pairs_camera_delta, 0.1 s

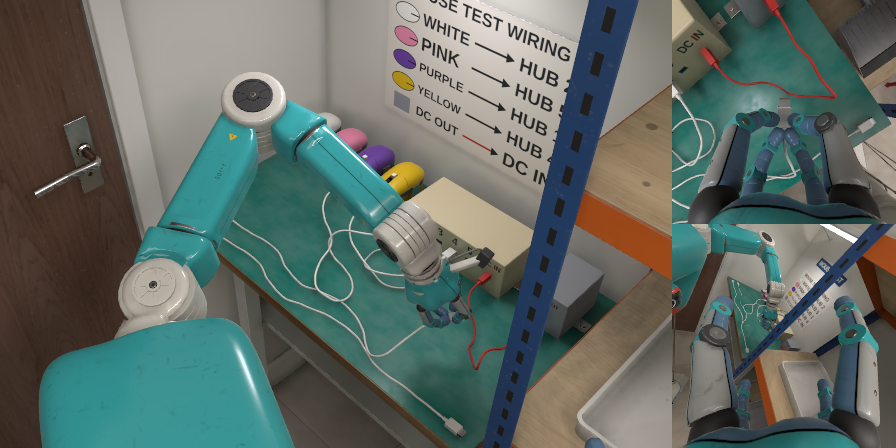R 209 247 660, -17 -55 82, 98 -4 18, 126, tips 0 -73 123, 72 0 123, 0 72 123, -72 0 123. L 175 141 1186, 37 60 71, 73 27 -62, 9, tips 0 15 122, 16 0 123, 0 -8 122, -8 0 122. Base. Camera 1011, 0 -73 -68

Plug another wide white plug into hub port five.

R: position x=+0 y=+0 z=+0 | L: position x=-2 y=-17 z=+22 rotation rx=-2.1 ry=-5.9 rz=-6.8 grip=-9 thumb thumb_x=+0 thumb_y=-18 thumb_z=-11 index index_x=-26 index_y=+0 index_z=-17 middle middle_x=+0 middle_y=+24 middle_z=-18 ring ring_x=+24 ring_y=+0 ring_z=-18 | base forward=+0 left=+0 turn_left=+0.0
